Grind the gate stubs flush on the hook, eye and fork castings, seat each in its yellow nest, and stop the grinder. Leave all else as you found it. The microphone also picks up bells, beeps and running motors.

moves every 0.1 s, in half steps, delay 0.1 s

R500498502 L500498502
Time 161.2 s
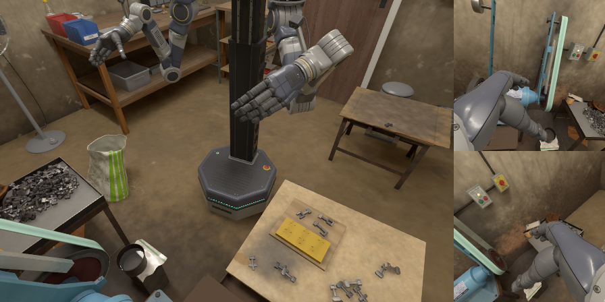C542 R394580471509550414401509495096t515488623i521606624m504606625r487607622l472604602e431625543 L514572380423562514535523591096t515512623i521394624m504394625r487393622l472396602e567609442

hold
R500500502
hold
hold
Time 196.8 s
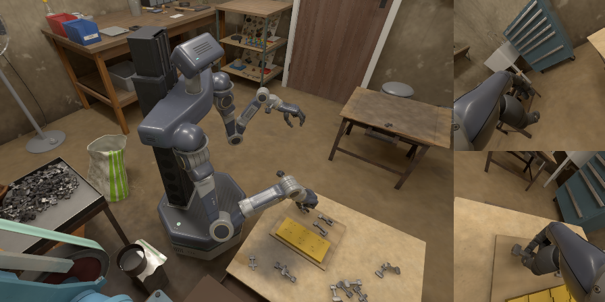C542 R585728413500600500590500544000t515536624i516556626m506543566r490541559l480539554e495706375 L592687512541591490412542522032t515477625i524430626m507430625r490459566l478461559e510718528

R496500501502464500500
R496500503502464500500
R498498502500462500500
R498500502500464500500e519480484
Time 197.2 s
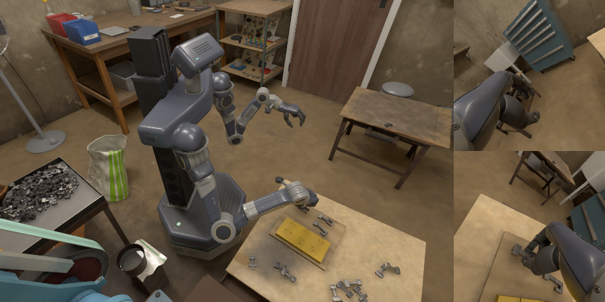C542 R584728413500600501576499565000t515536624i516556626m506543566r490541559l480539554e497703372 L592687512541591490412542522032t515477625i524430626m507430625r490459566l478461559e510718528

R496508503500472500500
R494516503500482500500
R494524503500490500500
R496526503
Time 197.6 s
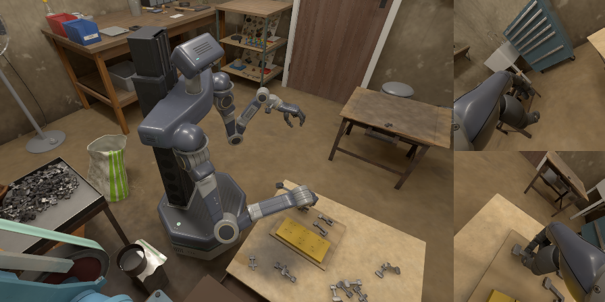C542 R584731414500600500560500580000t515536624i516556626m506543566r490541559l480539554e500701370 L592687512541591490412542522032t515477625i524430626m507430625r490459566l478461559e510718529

R498522500
R500514500
R500506500
hold
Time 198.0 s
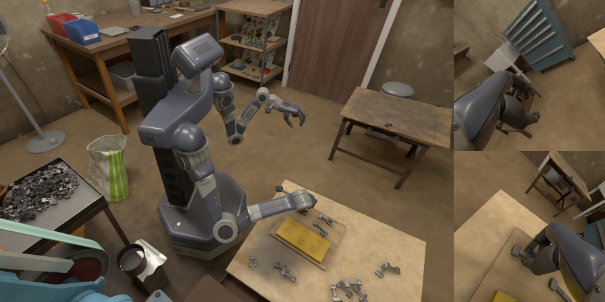C542 R584735414500600501559500581000t515536624i517555626m506543566r490541559l480539554e499702372 L591687512541591490412542522032t515477625i524430626m507430625r490459566l478461559e510718529

hold
Rt501508497i501491497l500499500
Rt500501500i500499500l500500501
Rt500499500i500501500l500501500
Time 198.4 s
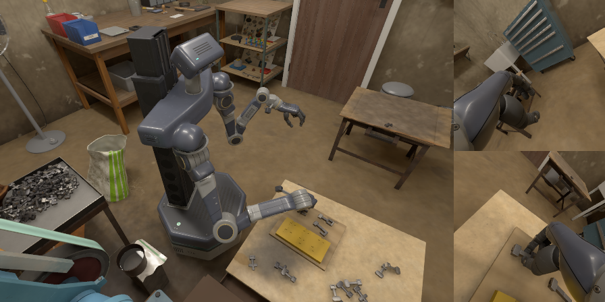C542 R584735414500600501559499581000t515535624i516555626m506543566r490541558l479538554e499702372 L591687512541591490412542522032t515477625i524430626m507430625r490459566l478461559e510718529

Rt500498500i500503500l500501500
Rt500497500i499505500
R498502500t500494500i499510500m500500502r500500502l501500501
R498502500t500494500i498511500m500501504r500500503l500500503
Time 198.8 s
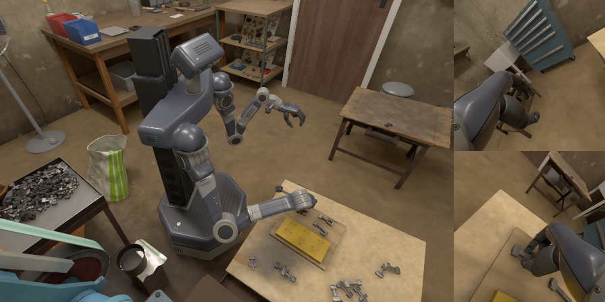C542 R584735414500600501559500581003t515532624i516557625m506543566r490541558l479539554e499702372 L591687512541591490412542522032t515477625i524430626m507430625r490459566l478461559e510718529

Rt500494500i498511500r500500504l500500503
Rt500495500i498508500m500501503r500500504l500500503
Rm500500502
Rt500502500i500501500m500499504r500500503l500500502
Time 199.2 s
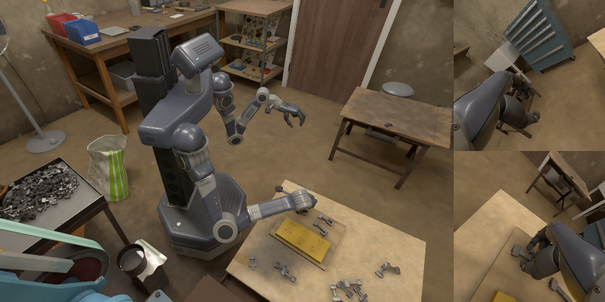C542 R584735414500600500559500581013t515527624i515566625m506544570r490541563l479539557e499702372 L591687512541591490412542522032t515477625i524430626m507430625r490459566l478461559e510718529

Rt501509499i501493499m500499502r500500501l500501500
Rt501515497i502486497m500500498r500500498l501501498
Rt502518495i503484495m500500497
Rt501511497i502490497m500500497r500500497l501500497
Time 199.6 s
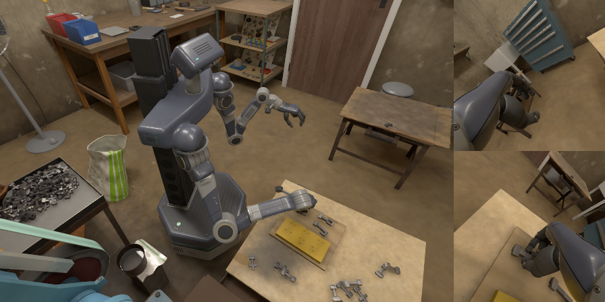C542 R584736414500600500559500580000t516536622i516558623m507544571r490541563l479540557e499702372 L592687512541591490412542522032t515477625i524430626m507430625r490459566l478461559e510718529

R498486500t499491503i498508503m500500502r500500502l500500502 L498502492502504500500
R495450497t499489503i497510503r500499503l500499502 L496510470504518501500
R485418487501506496500t499489502i497510502 L494516448509530502500
R465418468506514491500t500497500i500502500m499500502r499500502l500500502e465500478 L494520438511536504500
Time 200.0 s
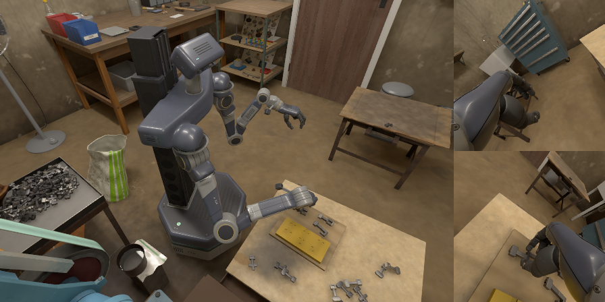C542 R583729413500600500560499580011t515528625i515565626m507544572r491540565l479539558e499701371 L591688508539591488414541530032t515477625i524430626m507430625r490459566l478461559e510718528

R448428453510522488500t500502500i500499500l500500501 L494520438509536504500
R441434446511524486500i500498500 L494520440509536504500
R441434446511526486500t500502500m500500501 L496520438509536504500
R441434446509526486500 L496520438511536504500
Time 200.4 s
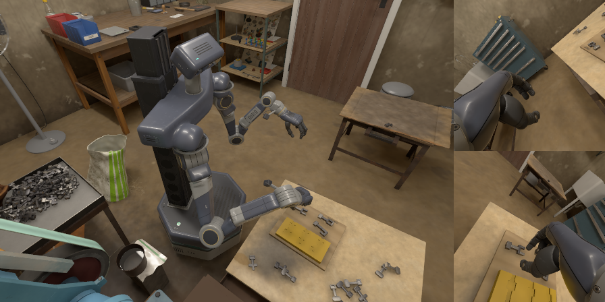C542 R573713403511599507571487569011t515528625i515566626m506544574r490540566l479539560e488704368 L590693494533593486425535556032t515477625i524430626m507430625r490459566l478461559e512717529

R439436447509524486500 L494520440511536502500
R438436445509524486500 L494520440509534502500
R438434445511524486500 L496520438509534504500
R441434446511524486500 L496520438509536504500
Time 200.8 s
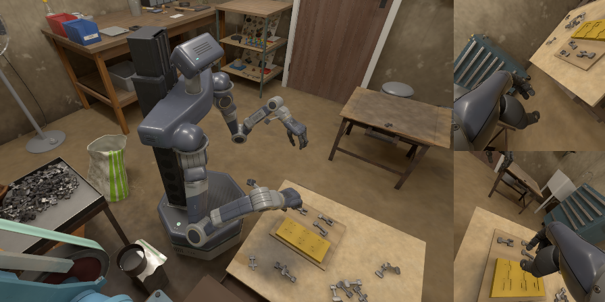C542 R560698392524596510581474553010t515529625i515565626m506543574r490540566l479539560e475709372 L589698480526595485441528576032t515477625i524430626m507430625r490459566l478461559e517715529

R441436446510526488500e464502503 L494520440509536504500
R439436447510526488500e465498497 L494520440509536502500
R439434447511524486500 L494520438509536502500
R439434447511524486500 L496520438509534504500
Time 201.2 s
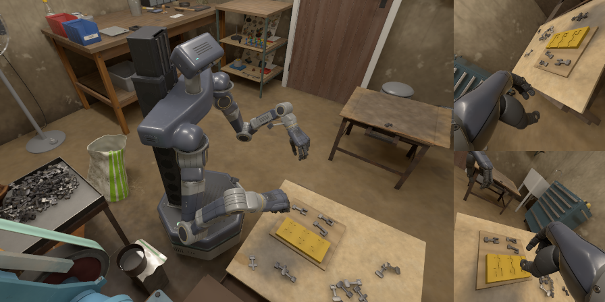C542 R548684380537592512586461534010t515529625i515565626m506543574r490540566l479539560e467710374 L588703467519597487464520591032t515477625i524430626m507430625r490459566l478461559e525712529

R448444453510522488500 L496520438509534504500
R471468475505512493500 L496520440509536502500
R490490492 L494520440509536502500
L494520438509534504500e547468481
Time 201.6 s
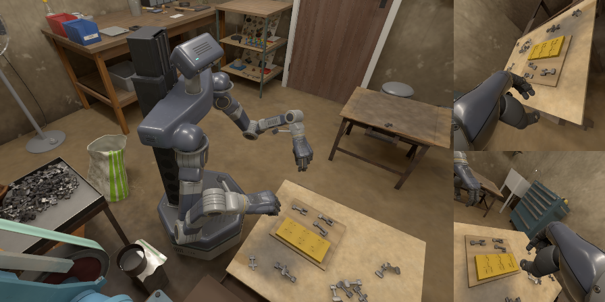C542 R539675373545588512586453521010t515529625i515565626m506543574r490540566l479539560e462710373 L587707453513599490489512599032t515477625i524430626m507430625r490459566l478461559e535707526

L494518438509534504500
L496520440509536502500
L494520438509536502500
L494520438509534502500
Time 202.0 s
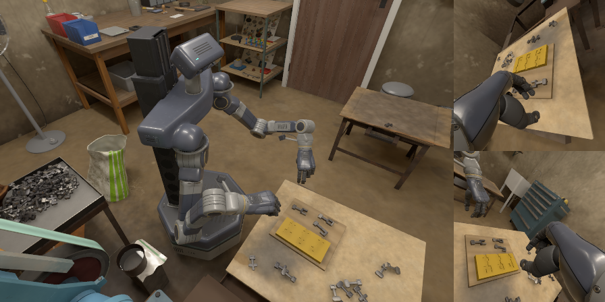C542 R539675372545588512586453522010t515529625i515565626m506543574r490540566l479539560e462709372 L586712439508600494516504599032t515477625i524430626m507430625r490459566l478461559e545700520

L494520438509534502500
L494520438509536504500
L494520440509536504500
L495522444509534502500
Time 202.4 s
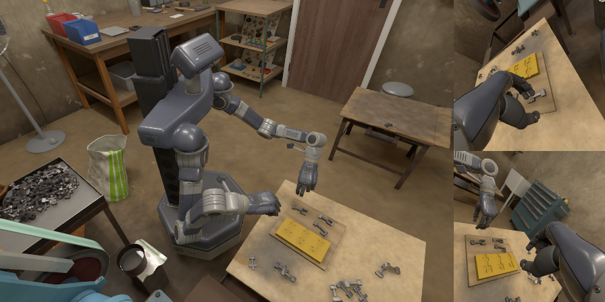C542 R539675372545588512586453522010t515529625i515565626m506543574r490540566l479539560e462709372 L585717426504600501542498591032t515477625i524430626m507430625r490459566l478461559e553691508

L497530452509528502500
L499544472504516501500
L498548490
L498530500
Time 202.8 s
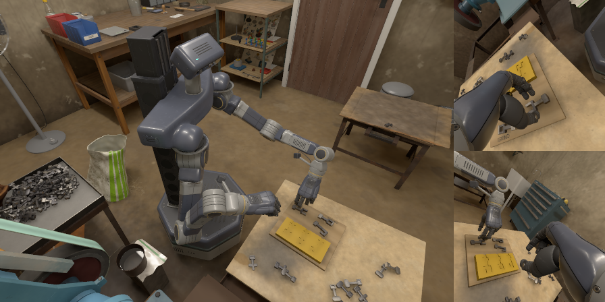C542 R539675372545588512586453521010t515529625i515565626m506543574r490540566l479539560e462709372 L584725417502600505557494582032t515477625i524430626m507430625r490459566l478461559e556683494

hold
R498498502
hold
hold
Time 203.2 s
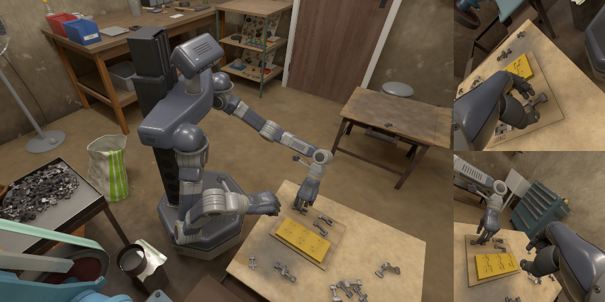C542 R539675372545588512586453522010t515529625i515565626m506543574r490540566l479539560e462709372 L584727417503600505556495582032t515477625i524430626m507430625r490459566l478461559e555684494

hold
L500498502
L501498504
hold
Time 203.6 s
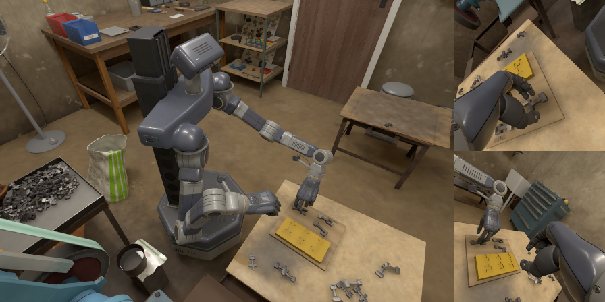C542 R539675372545588512586453522010t515529625i515565626m506543574r490540566l479539560e462709372 L584727417503600505556495582032t515477625i524430626m507430625r490459566l478461559e555684494

hold
hold
L494512489
L488524478500498498500
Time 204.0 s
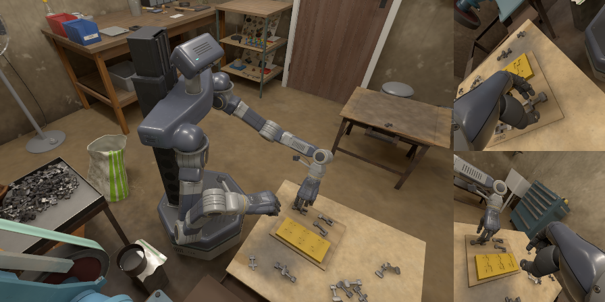C542 R539675372545588512586453522010t515529625i515565626m506543574r490540566l479539560e462709372 L584728417503600505556495583032t515477625i524430626m507430625r490459566l478461559e555684494

L491526483
L497522496
L498518500
L498516500
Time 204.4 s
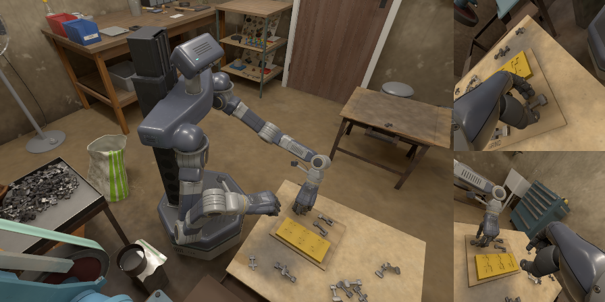C542 R539675372545588512586453522010t515529625i515565626m506543574r490540566l479539560e462709372 L583733414503600505556494583032t515477625i524430626m507430625r490459566l478461559e553685492

L500512502
L500510502
hold
Li500499500
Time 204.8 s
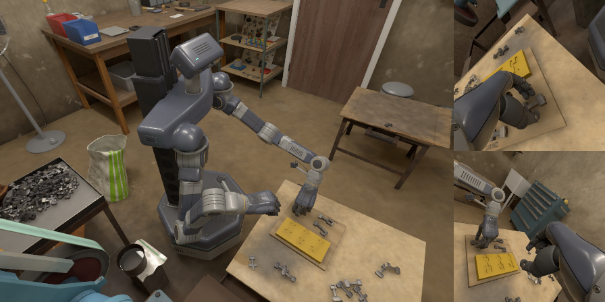C542 R539675372545588512586453522010t515529625i515565626m506543574r490540566l479539560e462709372 L583735414503600504556495583032t515477625i524431625m506430625r490459566l478461559e553686492

hold
Li499498500
Lt500496499i499502500m500503500
L501508504t500494500i500503501m500504501
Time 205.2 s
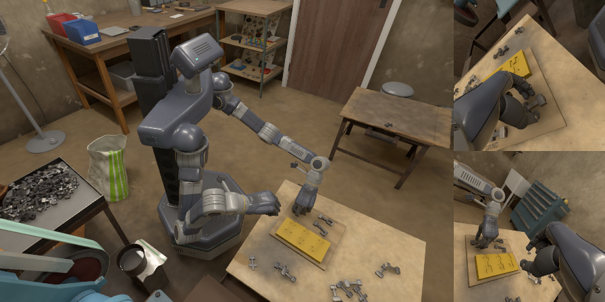C542 R539675372545588512586453522010t515529625i515565626m506543574r490540566l479539560e462709373 L583735414503600504556495583032t515477625i524431625m506430625r490459566l478461559e553686492

hold
Lt500496500i500504500m500505500
Lt500496500i500506500m500506500
Lt500496500i500506500
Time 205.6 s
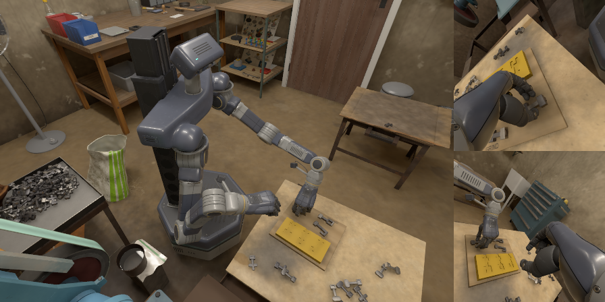C542 R539675372545588512586453521010t515529625i515565626m506543574r490540566l479539560e462709372 L582735413503600503556496583022t515471624i524433626m507433626r490459566l478461559e553686492

Lt500496500i499507500m500506500
Lt500501500i499509499m500506500
Li499510498m500501499
Li499511499
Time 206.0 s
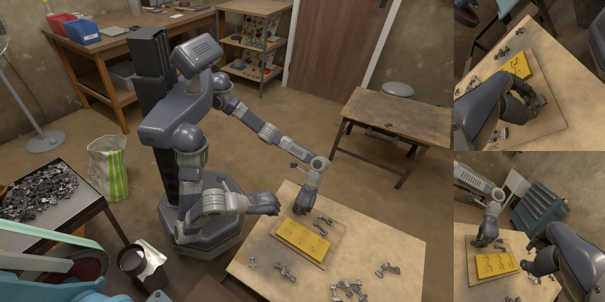C542 R539675372545588512586453522010t515529625i515565626m506543574r490540566l479539560e462709372 L582735413503600503556496583017t515470625i525435627m507440626r490459566l478461559e553686492

hold
Li499512498
Lt500494499i498510497m500502500
Lt501484496i497515495m499507498r500500497l501500498
